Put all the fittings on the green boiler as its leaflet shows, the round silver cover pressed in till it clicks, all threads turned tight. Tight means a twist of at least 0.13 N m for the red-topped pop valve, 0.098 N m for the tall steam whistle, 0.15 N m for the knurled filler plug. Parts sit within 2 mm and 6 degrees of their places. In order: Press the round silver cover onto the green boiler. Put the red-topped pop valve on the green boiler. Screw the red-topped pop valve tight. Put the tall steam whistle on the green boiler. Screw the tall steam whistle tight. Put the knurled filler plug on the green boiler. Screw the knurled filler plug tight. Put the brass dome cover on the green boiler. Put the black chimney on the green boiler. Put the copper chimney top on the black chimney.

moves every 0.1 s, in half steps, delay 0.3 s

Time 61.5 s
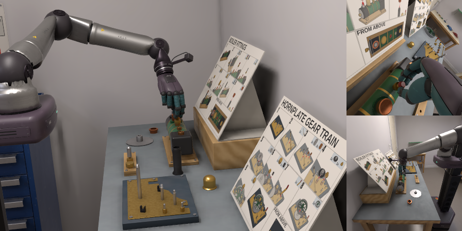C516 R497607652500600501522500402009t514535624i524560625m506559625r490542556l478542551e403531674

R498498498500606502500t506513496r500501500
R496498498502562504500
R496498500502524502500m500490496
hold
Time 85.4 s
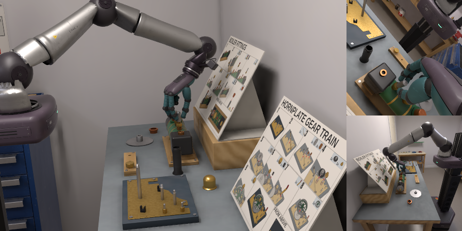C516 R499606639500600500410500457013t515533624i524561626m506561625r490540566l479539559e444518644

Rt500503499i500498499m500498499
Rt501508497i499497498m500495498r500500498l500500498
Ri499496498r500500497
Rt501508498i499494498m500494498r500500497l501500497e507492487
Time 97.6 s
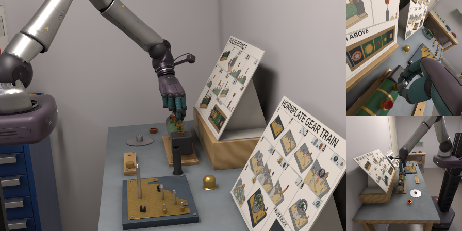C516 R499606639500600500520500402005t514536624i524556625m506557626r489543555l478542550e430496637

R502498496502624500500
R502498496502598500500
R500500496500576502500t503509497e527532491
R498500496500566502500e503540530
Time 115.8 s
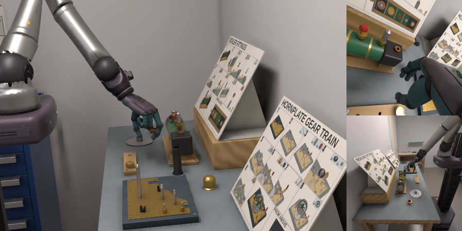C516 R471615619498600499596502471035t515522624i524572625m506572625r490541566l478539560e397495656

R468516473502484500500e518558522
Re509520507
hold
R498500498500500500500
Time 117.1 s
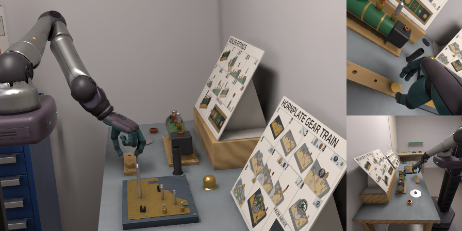C516 R458625610500600500600500496035t515522624i524572625m506572625r490541566l478539560e396532676

R500510498
hold
hold
hold
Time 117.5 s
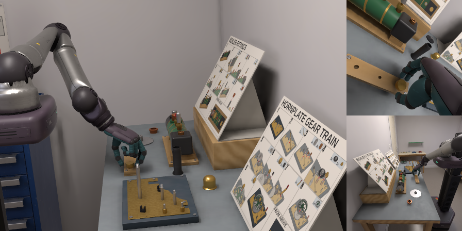C516 R458633610500600500600500496035t515522624i524572625m506572625r490541566l478539560e397541678

Rt500505500i499495500m500495500
hold
Ri500495500m500495500
Rt500504500i500496500m500495500
Ri500496500m500495500
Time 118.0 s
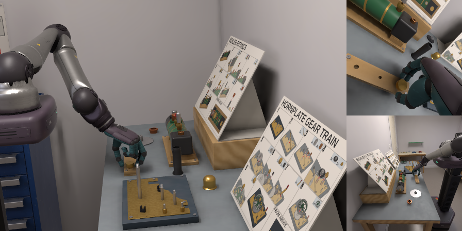C516 R458633610500600500600500496030t515524624i524569625m506569625r490541566l478539560e397542678

Rt500504500i500495500m500495500
Rt500502499i500499499m500499499
Rt501508498i499498499m500497498r500500498l501500498
Rt501514496i499495498m500495497r500500497
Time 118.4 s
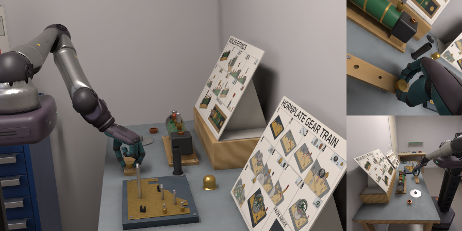C516 R459633610500600500600500496022t515527624i524565625m506564626r490541566l478539560e397541678

Rl501500497
R498492498t501513497i499493499m499493498r500500497
R498478498500498500500r500500497l501500497
R504456500500490500500i499493498
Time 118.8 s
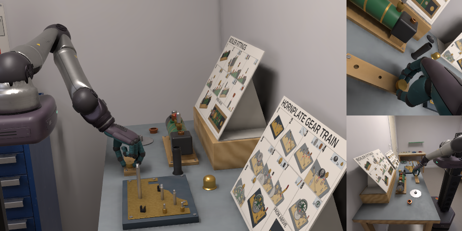C516 R458633610500600500600500496020t515529624i524564625m507564625r490541564l479539558e397542678

R512436503500478500500r500500497l500500498e511446487
R533424511500462500500l500500498e528446483
R556416521502444500500e552450477
R583418532502426500500r500501498l500501498e579456469
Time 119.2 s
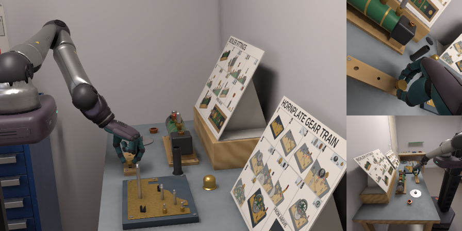C516 R459629610500600500600500500019t515529624i524564625m506563625r490540561l479539555e397538677

R603424540502414500500e600468461
R614434543500408500500e609480454
R618442544500406500500t501513496m500495498r500501498l500501499e609490452
R613452541500414500500e599498453
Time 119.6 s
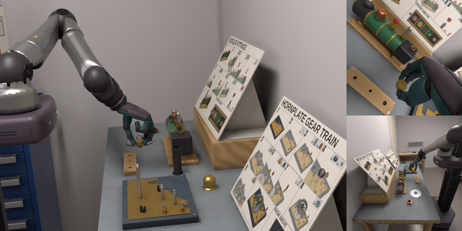C516 R469615615500600500594500534019t515529624i524564625m506563625r490541558l479540552e405529673

R603462538502428498500e585504456
R583480532502446498500
R564498526502462500500
R541508516502476500500
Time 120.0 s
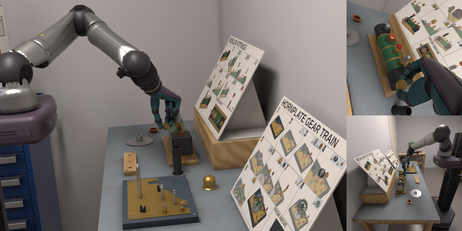C516 R490605622500600499563501577019t515529624i524564625m506563625r490542556l478541551e423527665

hold
R506502501
hold
hold
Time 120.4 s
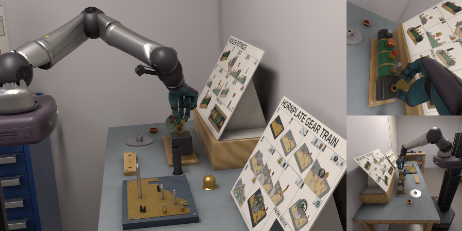C516 R501605626499600500544501590019t515529624i524564625m506563625r490542556l478541551e432529660

hold
R494504495502500498500
R489508493
R489516493504500498500
R492520495504500500500
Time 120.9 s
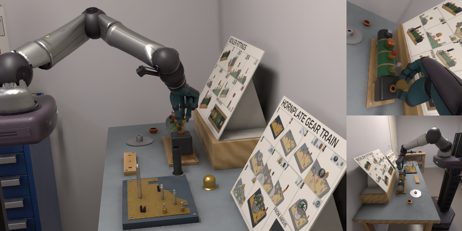C516 R501605626500600500544500590019t515529624i524564625m506563625r490542556l478541551e433529659

R496522498
R498520498
R498512498
hold
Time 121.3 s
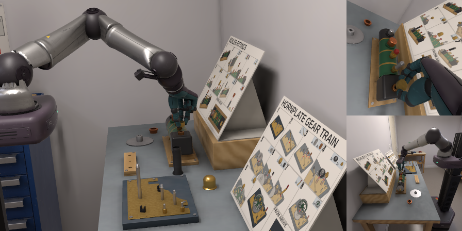C516 R500608626500600502544498590019t515529624i524564625m506563625r490542556l478541551e434530659

hold
hold
Re503474488
Re507438469
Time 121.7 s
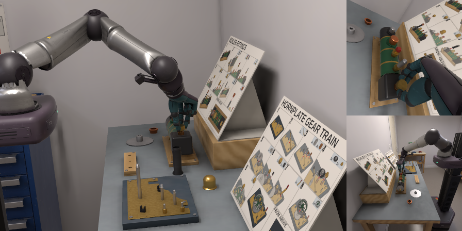C516 R500610626500600503544498590019t514529624i524564625m506563625r490542556l478541551e435531659

Re509410451
R498500498e510406441
Re510410435
Re509416431
Re509424427
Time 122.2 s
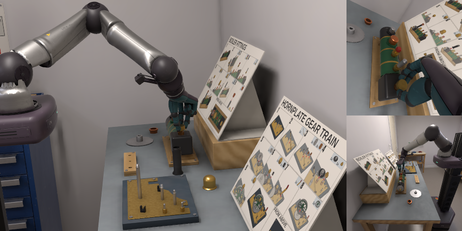C516 R500610626500600503544498590019t514529624i524564625m506563625r490542556l478541551e436522654

Re509430423
R498500498e510438421
Re510444419
Re508452418
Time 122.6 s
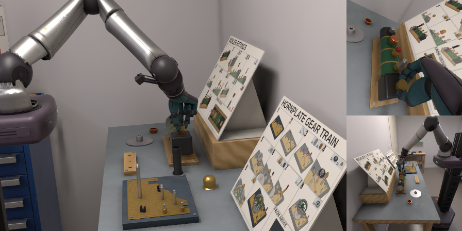C516 R500610626500600503544498590019t515529624i524564625m506563625r490542556l478541551e437507643

R498500498500508500500e503458424
R498500500500548498500e480458456
R498500500500592498500
R498498500500626498500
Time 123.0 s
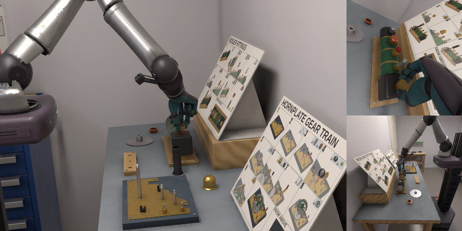C516 R500610626500600502544498590019t515529624i524564625m506563625r490542556l478541551e438497629

R498498500502640500500e422476555
R498498498502644500500
R496498498500644500500
R496498498500644500500
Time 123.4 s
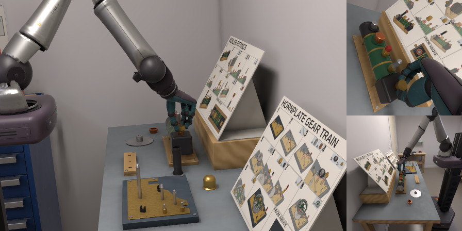C516 R500610626502600502577497564019t514528624i524563625m506562625r490542556l478541551e432489625

R498498500500644500500e442548603
R498498500500644498500e468556585
R498498500498644498500t504514496r499501500l500501500
R498498500498644498500
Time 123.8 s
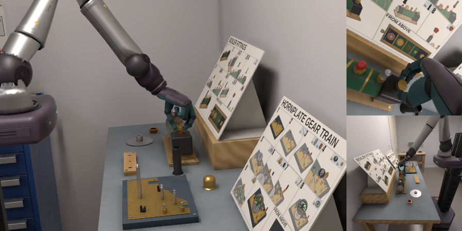C516 R500610626502600501599498485019t514528624i524563625m506562625r490542556l478541551e419489639

R498498500498642500500
R500500500500642500500
R500500500500642500500
R500500500500644500500
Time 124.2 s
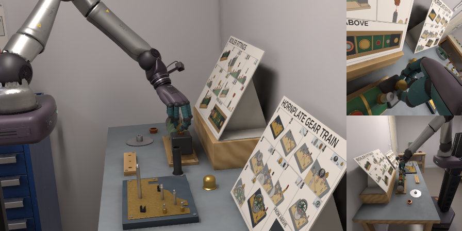C516 R500610626502600498554498416019t514529624i524563625m506563625r490543556l478542551e417499652

R500500498500642500500
R502500498500642500500
R500500498502638500500
R500498496502624500500
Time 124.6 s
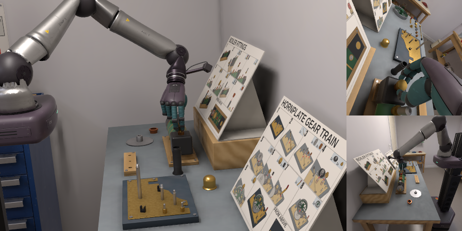C516 R500610626501600497472497404019t515529624i524563625m506563625r489543556l478542551e429513654

R500498496502604500500
R500500496502592500500e542518460
R500498498500568500500e524522482
R500498498500540500500
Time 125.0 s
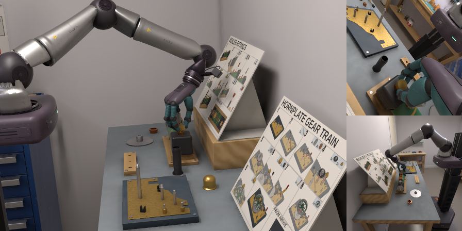C516 R500610626498600497411497454019t515529624i524563625m506563625r489543556l478542551e445521645

R498498498500516500500
hold
hold
R498500498500502500500t502509498i499495499m500496499e502508504
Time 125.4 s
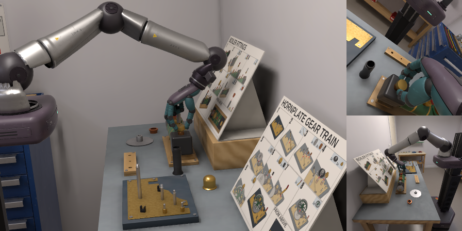C516 R500610626497600498400497496019t515529624i524564625m506563625r489543556l478542551e450524641

R498498498500496498500t500503500i500499500m500499500e497508510
R498488498502456496500t500499500i500501500m500501500e479500528
R498478498505410494500t500497500i500503500m500503500
R498470498504376496500t500496500i500504500m500504500
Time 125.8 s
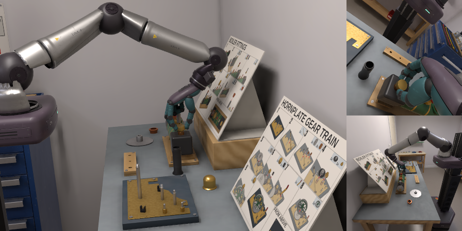C516 R500610626497600499400497498019t515529624i524564625m506563625r489543556l478542551e450525641

R498466500502364498500
R498470498500362498500i500502500m500504500r500499502l500499501
R498476498498362498500i500502500r500499504l501498505
R496484498498362500500l500499503
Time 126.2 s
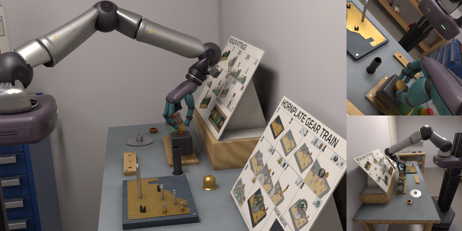C516 R500608626500600500409500458025t515526624i524567625m506566626r489543556l478542551e443522647

R496492498498362500500r500499506l501499505
R496496498498362500500t500499500m501500500l501499504
R496498498498362498500r500499504
R496498500498362498500
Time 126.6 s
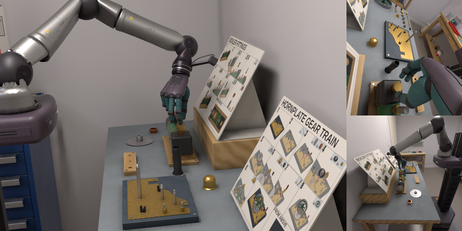C516 R500604626500600501468501405031t514524624i524570625m506570626r490542560l478540555e427512655

R496498500500362498500r500500502l500500501
R496500500500362498500
R496500498502366498500
R494502497502382498500
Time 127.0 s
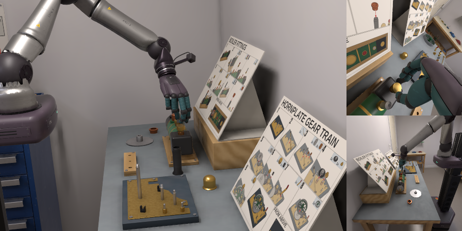C516 R500603626499600500548500412031t514524624i524570625m507570626r490540565l479539558e414498653

R496502498502400498500
R496502498502412498500
R498504500502418498500e562474359
R498508498502420498500e561488363
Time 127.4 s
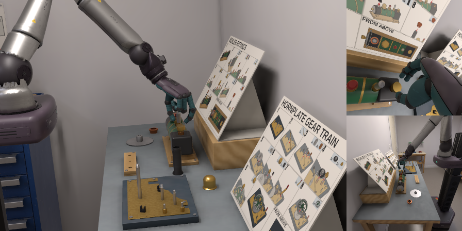C516 R500604626499600500596501473031t514523624i524570625m507570626r490541566l478539559e415485636

R498512500502422498500e558502375
R500516500504420498500e557514391
R500518498504414500500e553524433
R498522498502408502500
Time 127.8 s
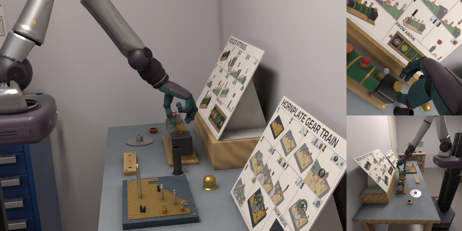C516 R500605626500600499597501523031t514523624i524570625m507570626r490541566l478539559e425480613

R494522495502416502500t501504500i500495500m500494500
R494516495502440502500
R495506493502468502500i500495500m500494500
R496500496t500503501i499495500m500494500
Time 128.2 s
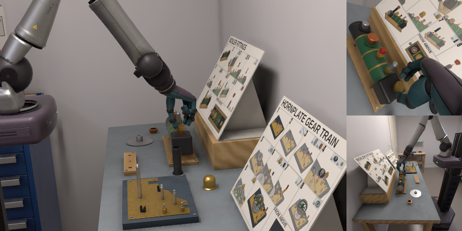C516 R500608626501600500574499568031t514523624i524570625m507570626r490541566l478539559e434483600

Rt500503501i499494500m500499500
Rt500504500i500499500
R498500498500500500500t500504499i500497499m500495498
Rt501509497i499494498m499492497r500500498l501500498
